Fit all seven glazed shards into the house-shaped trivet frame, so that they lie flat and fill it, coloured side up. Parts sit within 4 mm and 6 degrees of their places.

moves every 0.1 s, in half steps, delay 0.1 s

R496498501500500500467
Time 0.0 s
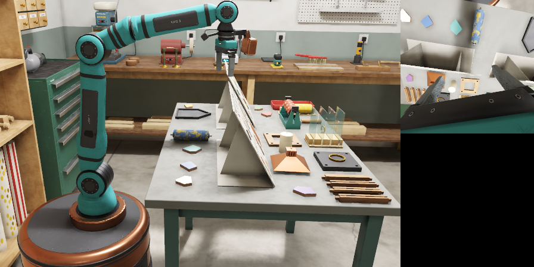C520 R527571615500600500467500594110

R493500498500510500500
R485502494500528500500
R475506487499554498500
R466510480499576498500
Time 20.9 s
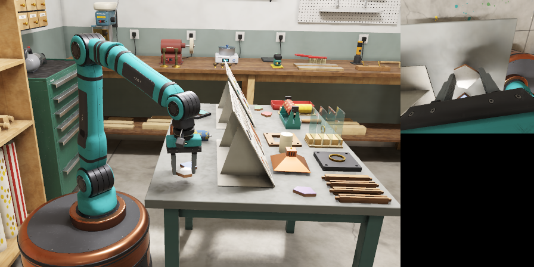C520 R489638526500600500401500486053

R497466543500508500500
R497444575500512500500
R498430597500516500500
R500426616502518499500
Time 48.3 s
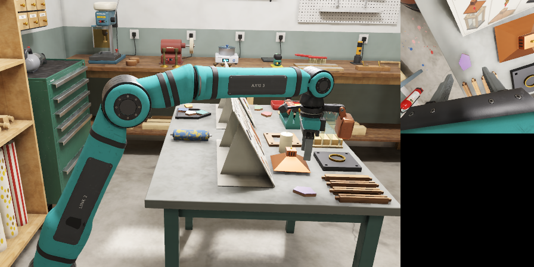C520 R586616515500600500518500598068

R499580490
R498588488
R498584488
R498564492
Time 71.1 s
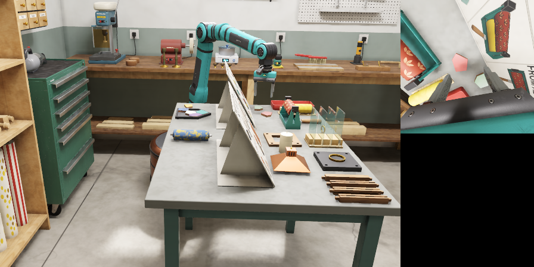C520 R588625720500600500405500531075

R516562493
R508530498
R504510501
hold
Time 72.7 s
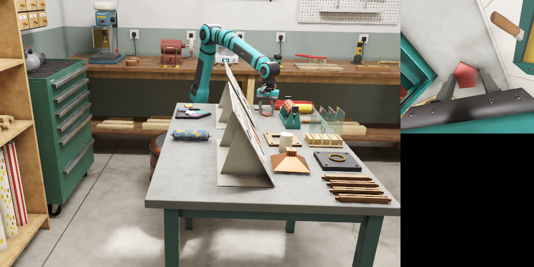C520 R593645717500600500405500531054

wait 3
R498480501
R498464501
R499456503
R499462503
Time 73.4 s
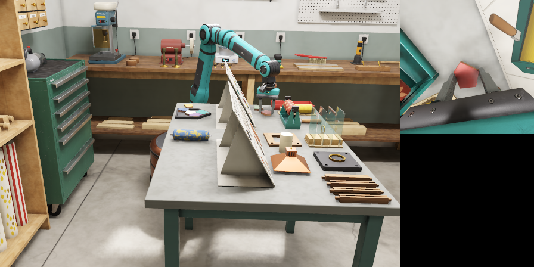C520 R592642717500600500405500531053

R501476502
hold
hold
hold
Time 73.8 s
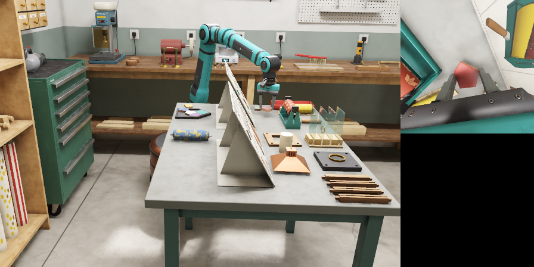C520 R593638717500600500405500531053

R494472502498506501500
R489442504498514501500
R480404504500524500500
R476378504500532500500
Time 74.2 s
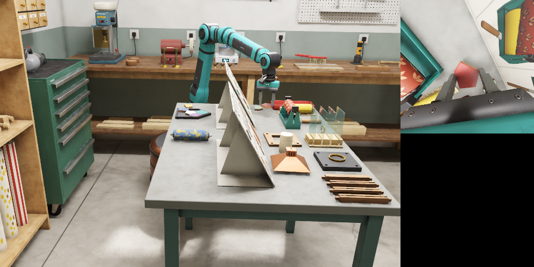C520 R591631717500600499407500537053

R472360503500536500500
R472354505500536500500
R470352505500538500500
R472350505500538500500
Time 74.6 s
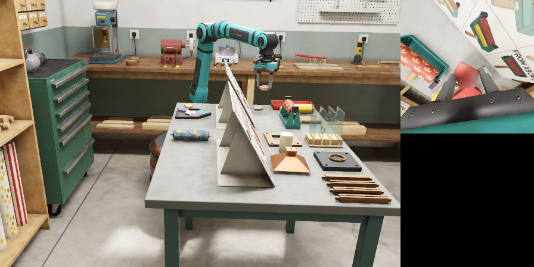C520 R586605718500600500418501557053

R470350505500538500500
R468352504500542500500
R455364504501560502500
R441382507501578502500
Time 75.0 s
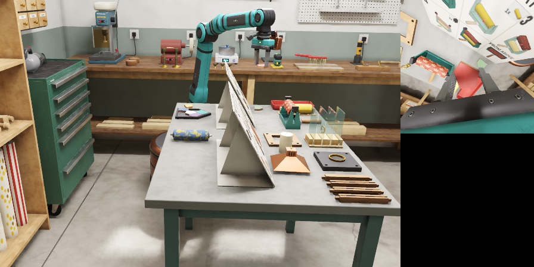C520 R580577718501600500437501577053

R427420507500596500500
R419456510500606500500
R415484509500610500500
R416496508500612500500
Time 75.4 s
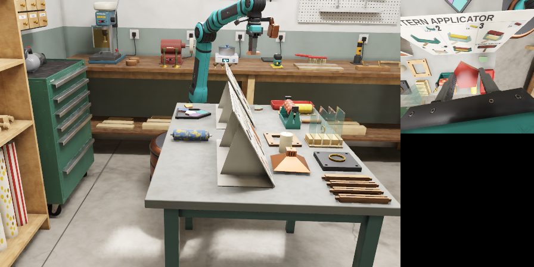C520 R567564719500600500495500600053

R416498508498612501500
R415498509499612503500
R415496509501610502500
R416496508500610500500
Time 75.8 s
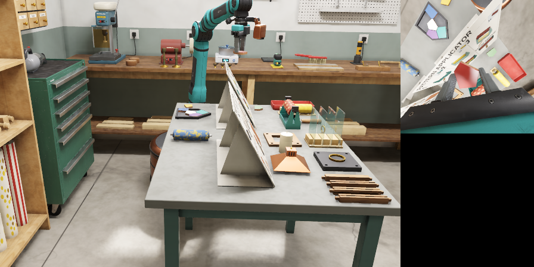C520 R551564720500600500564500577053

R416496508498612501500
R416498508499612503500
R415498511501612502500
R416498508500610500500
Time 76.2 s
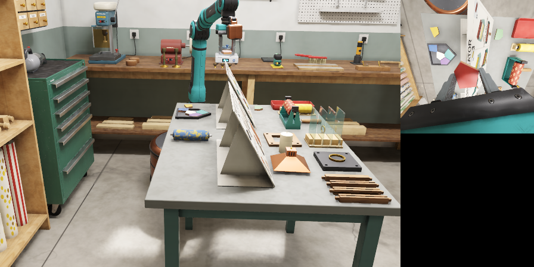C520 R535564721500600500599500514053

R416496508500610500500
R416498508499610503500
R416506508501612502500
R418522508501610502500
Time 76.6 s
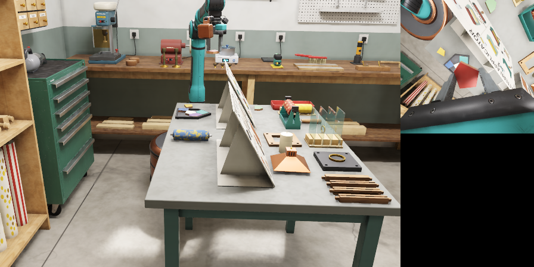C520 R519564722501600500583499444053

R427562507501596502500
R439602507499578503500
R458632507499556503500
R472642505500538500500
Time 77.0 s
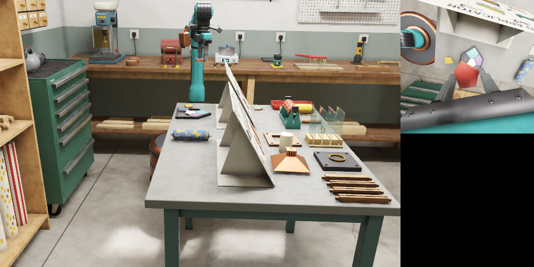C520 R505578723500600500536500407053

R480644504500528500500
R482644504500524500500
R482644504499524503500
R482644504499524503500
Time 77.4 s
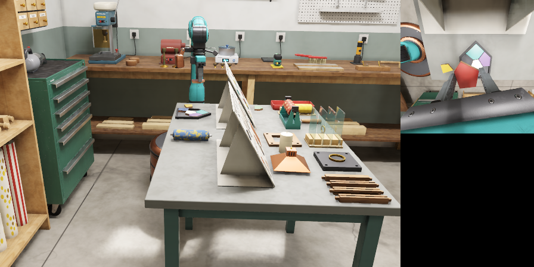C520 R501606723501600500517500402053

R482640504498524501500
R482628504500522500500
R487598504500518500500
R490566503498512501500
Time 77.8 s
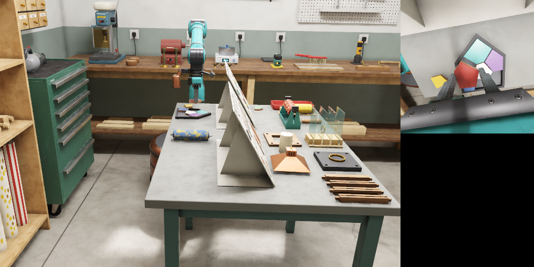C520 R498632723500600500502500400053

R495530504498506501500
R499510503
hold
hold
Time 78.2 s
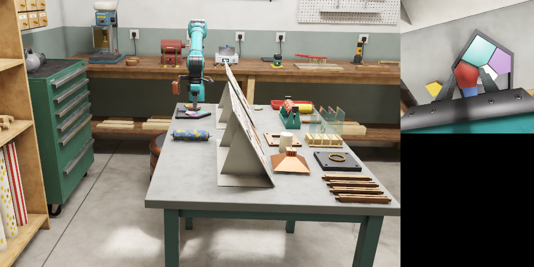C520 R497639724500600500498500400053

hold
R501502504500502500500
R501510504500504500500
R501516504
R501516502
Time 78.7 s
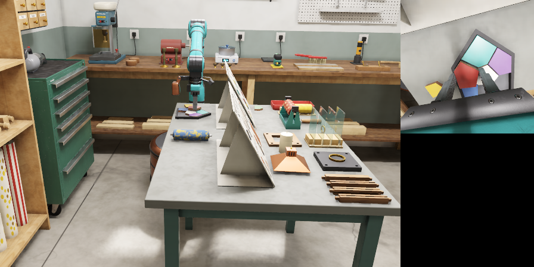C520 R497640724500600500497500400053

hold
hold
hold
R501498504500500500515
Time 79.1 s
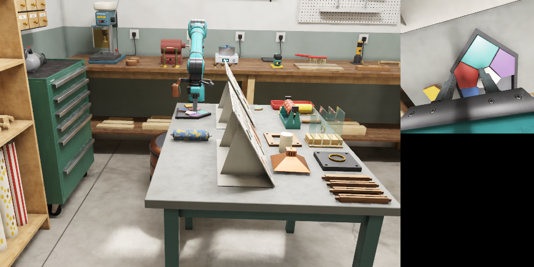C520 R497642724500600500496500400053

R501498502500500500506
hold
hold
hold
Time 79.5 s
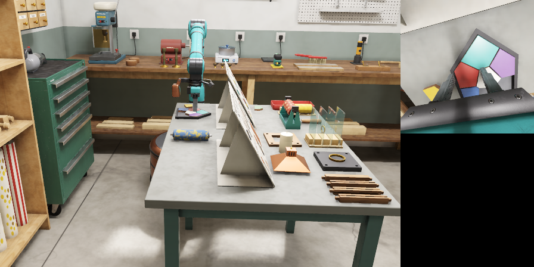C520 R497642724500600500496500400059

hold
R501474504500498500500
R504444505500496500500
R511406507498490501500
R520380508498482501522
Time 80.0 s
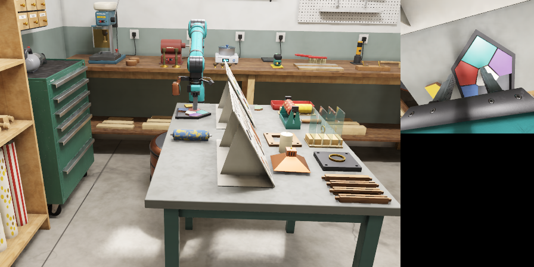C520 R498638724500600500497500400059

R524364509500476500500
R526358508502474499500
R526356508502474499500
R526352508500474500500
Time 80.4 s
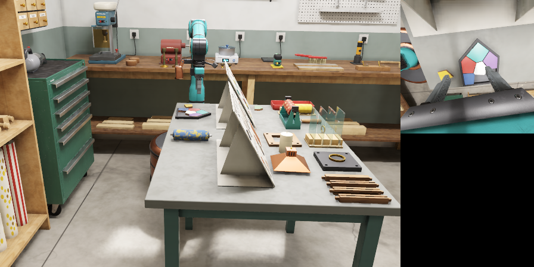C520 R502614725500600500511500401081

R526352510500474500500
R526354510500474500500
R535358512499466498500
R547364514499454498500
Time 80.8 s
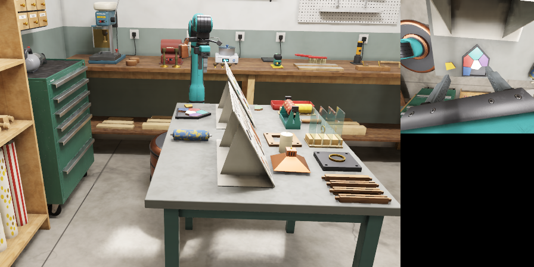C520 R507587726499600500528500404081

R569392519502432499500
R592426525502410499500
R606462529502396499500
R611484531500392500500
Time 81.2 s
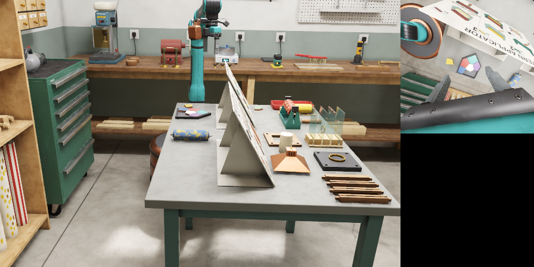C520 R519566729500600500564500423081

R613496530500390500500
R613500530499390498500
R612500529501390497500
R613498530501390497500
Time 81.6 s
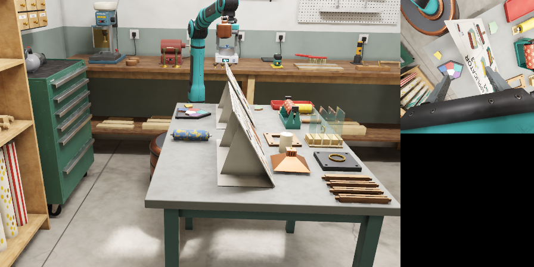C520 R540564734499600500599501484081

R613500530500388500500
R613502530499390498500
R610514529501390497500
R607534526502394499500
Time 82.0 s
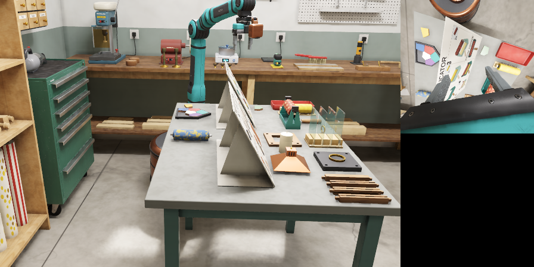C520 R561564740499600499584501554081

R589574521502414499500
R565610519501436497500
R540634512501460497500
R526642508499474498500
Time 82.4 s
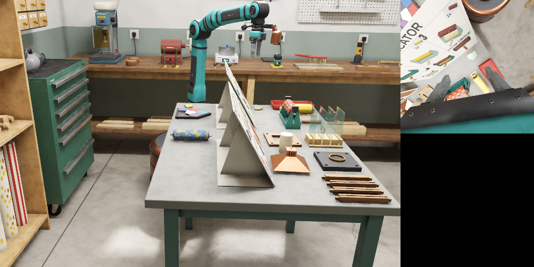C520 R578576744499600500541501591081

R518646505499482498500
R516646505499482498500
R516646505499482498500
R517642507500484500500
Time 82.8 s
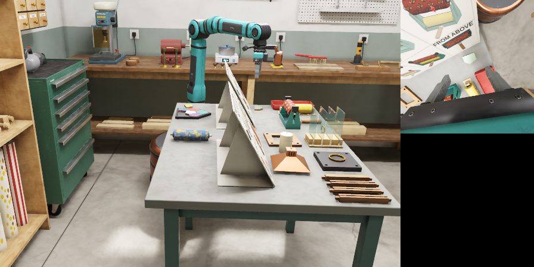C520 R582604745500600500526500596081

R515636506500484500500
R515624506500486500500
R510596505499488498500
R508566504499492498500
